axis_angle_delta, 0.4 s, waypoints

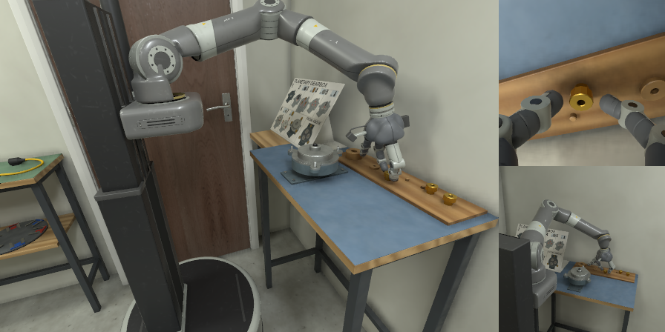R 692 -188 35, 25 -7 -97, 26 97 0, 39, tips 0 -33 176, 30 125 157, 0 30 178, -30 125 157. Camera 176 -758 372, 15 90 -41, 98 -19 -7

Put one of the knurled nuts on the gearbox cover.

position: 0.0 0.0 -0.7; rotation: 0.25 -0.94 0.22 0.1; gripper: 3.9; thumb: 0.0 0.0 0.0; index: 0.0 0.0 0.0; middle: 0.0 0.0 0.0; ring: 0.0 0.0 0.0
